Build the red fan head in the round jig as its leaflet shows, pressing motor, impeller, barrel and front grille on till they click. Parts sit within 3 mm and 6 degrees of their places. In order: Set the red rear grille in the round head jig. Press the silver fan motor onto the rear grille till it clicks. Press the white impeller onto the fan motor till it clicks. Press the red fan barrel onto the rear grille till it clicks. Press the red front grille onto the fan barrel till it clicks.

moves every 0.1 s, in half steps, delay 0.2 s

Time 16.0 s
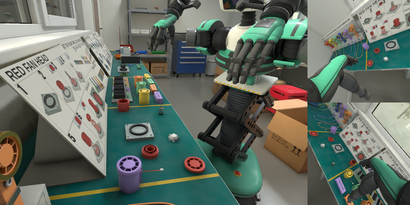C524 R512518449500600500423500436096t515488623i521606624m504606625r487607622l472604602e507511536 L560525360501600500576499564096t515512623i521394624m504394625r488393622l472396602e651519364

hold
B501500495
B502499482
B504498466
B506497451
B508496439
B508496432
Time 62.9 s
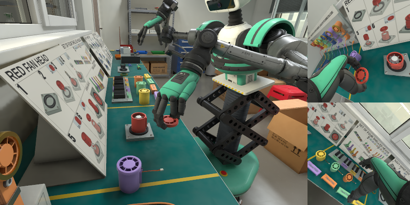C524 R496518495500600500405500468096t515488623i521606624m504606625r487607622l472604602e524511578 L509556357501600500568499573049t514489624i524424626m506425626r490458559l479460554e608528363

L427504570500488500500
L436508559500490500500i500503500
L457516539
L477520521499496502500r500500501
L492516509
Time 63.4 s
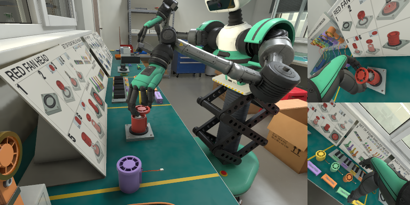C524 R496518495500600500405500468096t515488623i521606624m504606625r487607622l472604602e524511578 L492558373501600500561499579049t514488624i524424626m506425626r490459560l479460554e586533372

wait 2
L500500500
Lt501490500i499506499m500504499l500500501
L502502501t502477497i498512498m500510497
L503504502497500501500t503464491i498519495m499517494r500500499l500500499
L503506502t504457487i498522494m499520492r500499497l500499498
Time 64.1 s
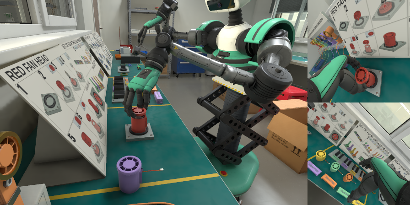C524 R496518495500600500405500468096t515488623i521606624m504606625r487607622l472604602e524511578 L491560374501600500560500580049t514488624i524424626m506425626r490459561l479460554e585534373

L502508501
L500510500t504457486i497524493m500520492r500499497l500499498
L500510500m500520493r499499498
L502510501t504460488i497522494m500519494l500500498
L502512501t503468492i497518496m500515496r499499498
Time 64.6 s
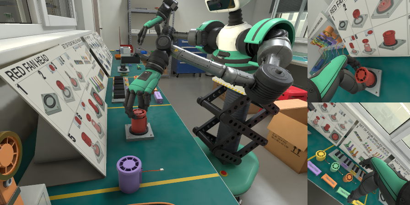C524 R496518495500600500405500468096t515488623i521606624m504606625r487607622l472604602e524511578 L491563374500600499560501580045t515486625i525425626m506427625r490458557l478459552e586535373

L500516500t504467492i497519496m500515495
L500520500t504463490i497521495m500518494r500500499
L500522500t505458487i498523494m500519493e504500498
L500526500t505457487m500520493
L500528500
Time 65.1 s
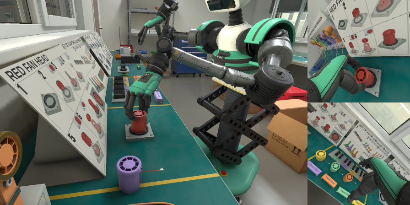C524 R497518495500600500405499468096t515488623i521606624m504606625r487607622l472604602e524511578 L491564374499600499560502580046t514486624i524425626m506427625r490457555l478459551e587535373

L500528500t505457486
hold
L499526502
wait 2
L499514502
L499504502
L499498502
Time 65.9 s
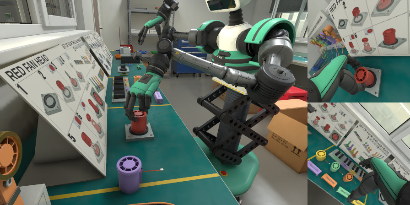C524 R497518495499600500405499468096t515488623i521606624m504606625r487607622l472604602e524511578 L491564374499600499560502580045t514486624i525426625m506427625r490457555l478459551e587535373

L499494502
hold
Lt504460489i496521495m499518494
Lt504468493i497517496m499514496l500499500
hold
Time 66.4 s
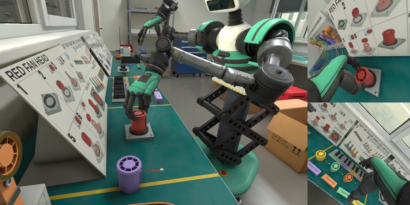C524 R496518495500600500405500469096t515488623i521606624m504606625r487607622l472604602e524511578 L491563375500600499560501580045t514486624i525426626m507427625r490457555l478459551e586535373

Ll501500500
hold
L500502500500496500500
L500504500500492500500t501479497i498511498m500509498
Lt500495500i500503500m500502500l500499500
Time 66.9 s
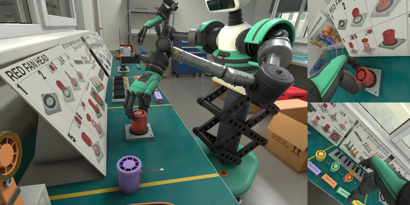C524 R496518495500600500405500468096t515488623i521606624m504606625r487607622l472604602e524511578 L491563375500600499560501580046t514487624i525425626m506427625r490457555l478458550e586535373

Lt500501500i500499500m500499500
Lt501501500i500498500m500499500
Lt501501500i500498500m500498500
Lt501501500i500497500m500498500l500501500
Lt501504500i500494500m500492500r500501502l500501501
Lt501506500i499491500m500490500r500502506l501503503
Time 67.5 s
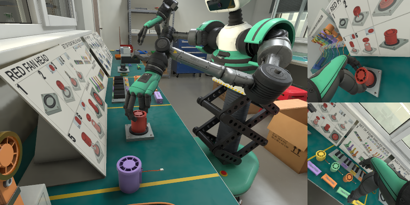C524 R496518495500600500405500468096t515488623i521606624m504606625r487607622l472604602e524511578 L491564374500600499557501582051t514490624i525423626m506425625r490457555l478457550e585535373

Lt500503500r500501504l501502506
Lt501500500r500503504l501501504
L502494501500502500500t500498500i500499500r500501505
L502474501500504500500l500500502
L506452499500506500500
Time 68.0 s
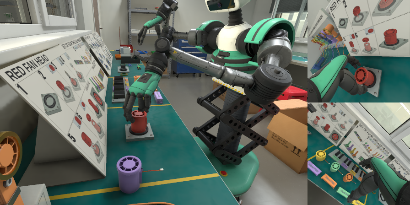C524 R496518495500600500405500468096t515488623i521606624m504606625r487607622l472604602e524511578 L491564375500600499557501582065t515494624i524414626m506415625r490460561l478460556e586535373

L518434497r500500502
L538428495500502500500l501500502
L565434493r500500501
L589450493e566478465
L601464492e581478463
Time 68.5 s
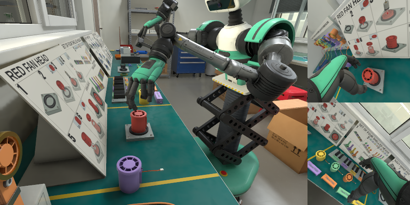C524 R496518495500600500405500468096t515488623i521606624m504606625r487607622l472604602e524511578 L496549374500600499560501580064t515493624i524414626m506414625r490460566l478460558e590530369

L602472490l500501501e588476467
L595480490
L582480492
L561486495
L540492496
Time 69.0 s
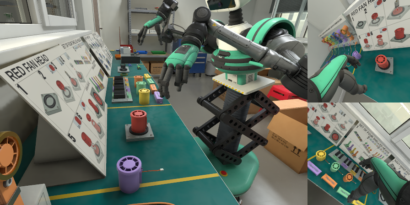C524 R496518495500600500405500468096t515488623i521606624m504606625r487607622l472604602e524510578 L521541372499600498560502580064t515493624i524414626m506414625r490460566l478461560e612524362

L520496498
hold
hold
hold
hold
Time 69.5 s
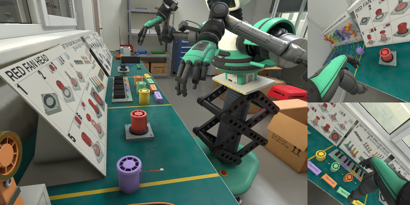C524 R496518495500600500405500468096t515488623i521606624m504606625r487607622l472604602e524510578 L528539371500600499560501580064t515493624i524414626m506414625r490460566l478461560e617522361

hold
hold
hold
hold
hold
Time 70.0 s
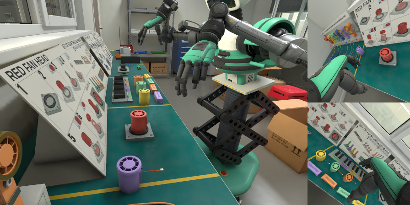C524 R496518495500600500405500468096t515488623i521606624m504606625r487607622l472604602e524510578 L528539371500600499560501580064t515493624i524414626m506414625r490460566l478461560e617522361

hold
